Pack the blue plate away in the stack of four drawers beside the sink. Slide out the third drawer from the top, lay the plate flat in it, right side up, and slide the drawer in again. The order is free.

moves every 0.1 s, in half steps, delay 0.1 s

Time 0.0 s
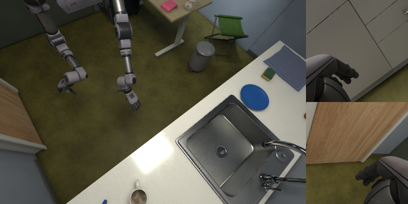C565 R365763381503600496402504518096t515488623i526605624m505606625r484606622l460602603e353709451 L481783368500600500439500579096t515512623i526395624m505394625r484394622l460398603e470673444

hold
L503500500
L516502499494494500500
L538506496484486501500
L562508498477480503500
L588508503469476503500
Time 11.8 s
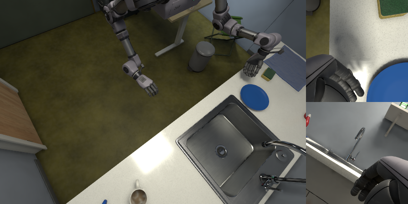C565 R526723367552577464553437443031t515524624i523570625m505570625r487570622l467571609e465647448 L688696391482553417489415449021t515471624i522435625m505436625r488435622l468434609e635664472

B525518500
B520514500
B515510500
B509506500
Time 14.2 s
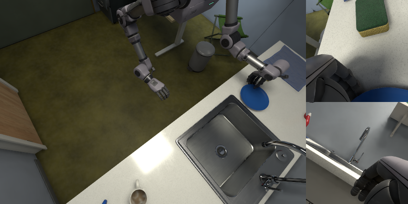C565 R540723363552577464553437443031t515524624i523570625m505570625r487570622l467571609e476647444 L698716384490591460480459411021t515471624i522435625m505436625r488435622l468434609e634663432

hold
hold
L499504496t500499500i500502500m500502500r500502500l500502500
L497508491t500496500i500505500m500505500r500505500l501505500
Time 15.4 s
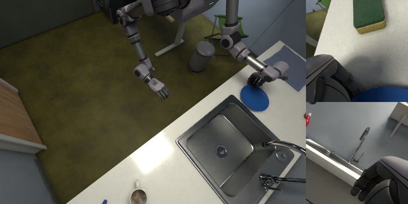C565 R540723363552577464553437443031t515524624i523570625m505570625r487570622l467571609e477647444 L698717382491591460480459411006t515467625i521445626m505447626r489446622l470446609e634663431

L500500503482498504500t505461478i499518490m500508494r500506497
L504498504475498506500t505466481m500510494r501507497
L501498504470500507500t505469484i498521490m500513494r501508496l500502500
L501498504466500508500t505472485i498522489m500514493r501509496
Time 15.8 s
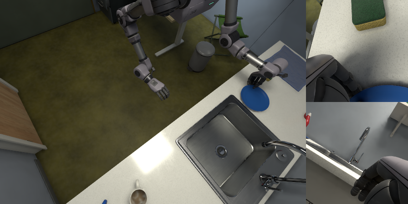C565 R540723363552577464553437443031t515524624i523570625m505570625r487570622l467571609e476647444 L698716382489583446483445418000t515457621i521445625m505446625r489447622l471448609e634666439

L501496504466500508500
L503494503466502508500m500512493
L501494501466502508500
L501492504465500510500
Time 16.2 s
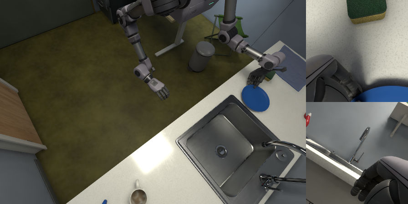C565 R540723363552577464553437443031t515524624i523570625m505570625r487570622l467571609e476647444 L698715382484566427486425435000t515459622i521447624m505448625r489449621l471449609e637668453

L501490504465500510500
L501488504465500507500t505470484m500510495r500504498
L501486504465500507500
L503484506463500508500t505468482i498519490r500502499
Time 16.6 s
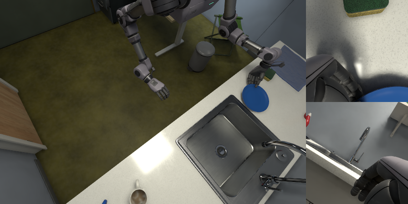C565 R540723363552577464553437443031t515524624i523570625m505570625r487570622l467571609e476647444 L698712382481544412491410457000t515461623i521447624m505448624r489451620l471449609e640667468

L504480507465500507500
L504468507466500508500
L504456507467500507500
L504460507472500505500
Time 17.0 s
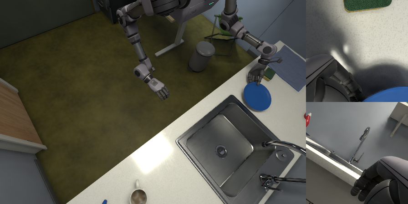C565 R540723363552577464553437443031t515524624i523570625m505570625r487570622l467571609e476647444 L698706383479520404496402481000t515461623i521448624m505448624r489451620l471449609e644664480

L503468506479500504500
L501482501489500503500
hold
hold
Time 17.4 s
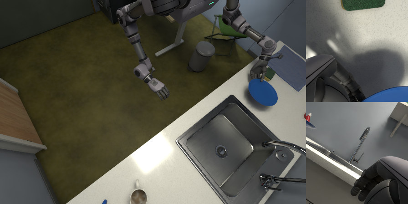C565 R540723363552577464553437443031t515524624i523570625m505570625r487570622l467571609e476647444 L699700384479508402499400493000t515461623i521448624m505448624r489451620l471449609e646662485

hold
L486478503497500500500
L472456505
L455448511497504500500r500501500
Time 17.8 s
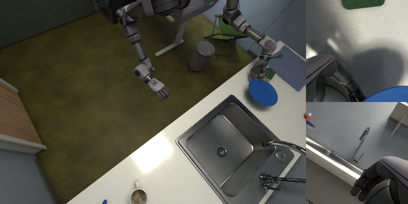C565 R540723363552577464553437443031t515524624i523570625m505570625r487570622l467571609e476647444 L696697384479507402499400493000t515461623i521448624m505448624r489451620l471449609e646661489

L442452512499508501500
L428466512499512501500
L416482515497518500500
L409494516497522500500
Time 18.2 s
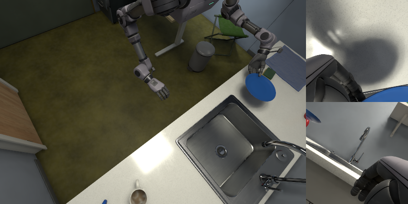C565 R540723363552577464553437443031t515524624i523570625m505570625r487570622l467571609e476647444 L682688387473508404498400493000t515462623i521448624m505448624r489451621l471449609e643658499

L409502516497522500500
L407504516499522501500
L408504518499524501500
L414504515497522500500
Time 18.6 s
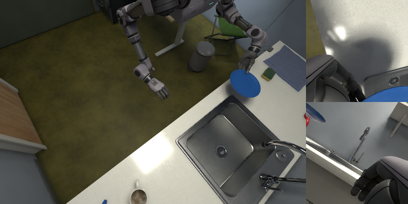C565 R540723363552577464553437443031t515524624i523570625m505570625r487570622l467571609e476647444 L661689391458508410497400493000t515462623i521448624m505448624r489451621l471449609e633660503

L418504514499520501500
L435502511499516501500
L455500508499512501500
L476500504
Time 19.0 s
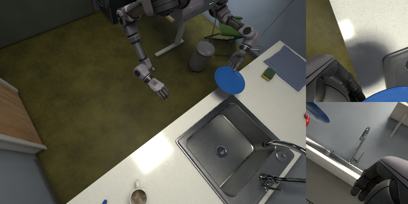C565 R540723363552577464553437443031t515524624i523570625m505570625r487570622l467571609e476647444 L644689394446508416496400494000t515462623i521448624m505448624r489451621l471449609e623663503

hold
L501500499499502501500
hold
hold
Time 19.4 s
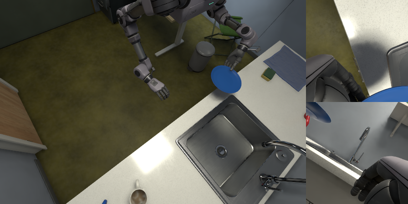C565 R540723363552577464553437443031t515524624i523570625m505570625r487570622l467571609e476647444 L643690395444508418496400494000t515462623i521448624m505448624r489451621l471449609e623663503

hold
L500498500 B499496500
B498490499
B496483499
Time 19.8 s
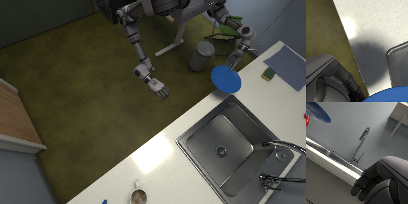C565 R539723362552577464553437443031t515524624i523570625m505570625r487570622l467571609e475647443 L642689394444508418496400494000t515461623i521448624m505448624r489451621l471449609e621663502

B494477498
B493471497
B492465497
B491459497
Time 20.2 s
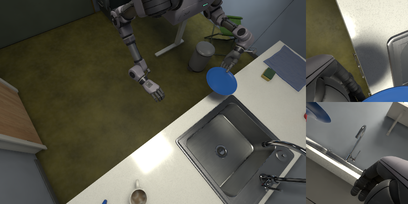C565 R530723359552577463553437442031t515524624i523570625m505570625r487570622l467571609e467647440 L633689390443508418496400494000t515462623i521448624m505448624r489451621l471449609e614663498

B489453497
B488448496
Lt506466481m500509496 B487445495
B486440495
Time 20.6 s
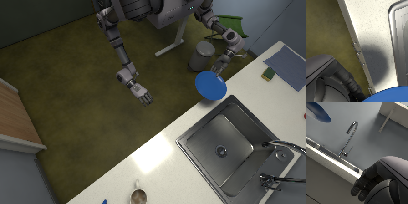C565 R507723349551577463552437442031t515524624i523570625m505570625r487570622l467571609e442647430 L610690379442508419496400494000t515462623i521448624m505448624r489451621l471449609e590663486

B485437495
B485435495
B484432495
B483431494
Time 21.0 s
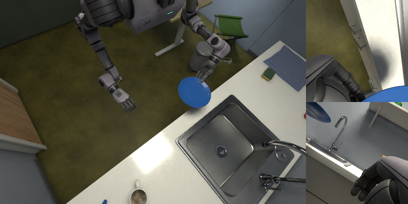C565 R480723338551577462551437441031t515524624i523570625m505570625r487570622l467571609e415647420 L583689366441508420496400494000t516461623i521448624m505448624r489451621l471449609e564663474

B483431494
B484432495
B485432495
B485434495
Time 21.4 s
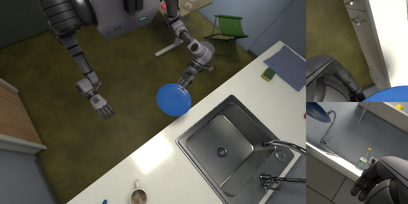C565 R449723326550577461550437440031t515524624i523570625m505570625r487570622l467571609e386647409 L553690353440508421496400494000t516461623i521448624m505448624r489451621l471449609e536663460

B485436495
B485438495
B486441495
B487445495
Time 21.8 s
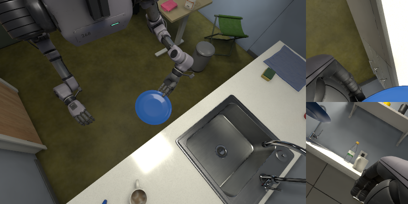C565 R420723316550577460549437439031t515524624i523570625m505570625r487570622l467571609e360647400 L525690341438508422495400494000t516461623i521448624m505448624r489451621l471449609e510663449

B489450496
B490455497
Lt505466481r500500501 B491460497
B492466497
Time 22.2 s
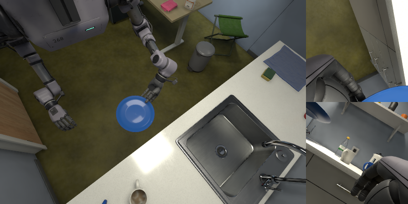C565 R399723308549577460548437439031t515524624i523570625m505570625r487570622l467571609e340647393 L504690331438508422495400494000t516461623i521448624m505448624r489451621l471449609e491663441

B493472498
Lr500502499 B495479498
B497486499
B498492499
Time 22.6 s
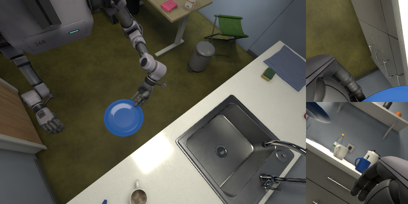C565 R388723304549577459548437439031t515524624i523570625m505570625r487570622l467571609e332647391 L493690327437508423495400494000t515461623i521448624m505448624r489451622l471449609e483663437

hold
hold
hold
hold
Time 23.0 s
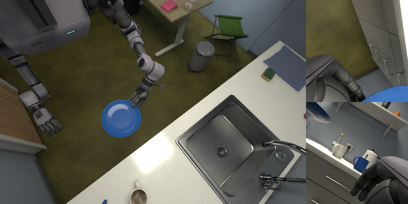C565 R386723304549577459548437438031t515524624i523570625m505570625r487570622l467571609e330647390 L491690327437508423495400494000t515461623i521448624m505448624r489451621l471449609e481663436

hold
hold
hold
R500502500 L500500500
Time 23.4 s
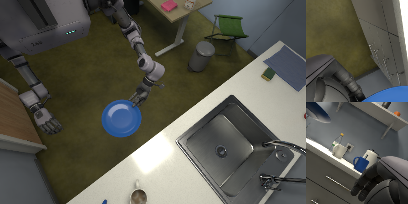C565 R386723304549577459548437438031t515524624i523570625m505570625r487570622l467571609e330647390 L491690327437508423495400494000t515461623i521448624m505448624r489451621l471449609e481663436

R500506500e500506500 L500506500e500506500
R500514500e500514500 L500514500e500514500
R500522500e500522500 L500520500e501524501
R501528499e499530501 L500526500e503530500
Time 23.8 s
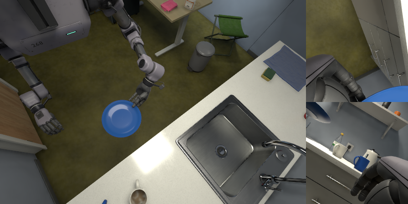C565 R386725304549577459548437438031t515524624i523570625m505570625r487570622l467571609e330650390 L491692327437508423495400494000t515461623i521448624m505448624r489451621l471449609e481666436

R501536499e500538500 L500536500e503538500
R500542500e500542500 L500542500e500542500
R500548500e503544497 L500546500e496542499
R500550500e504544496 L500548500e494542497
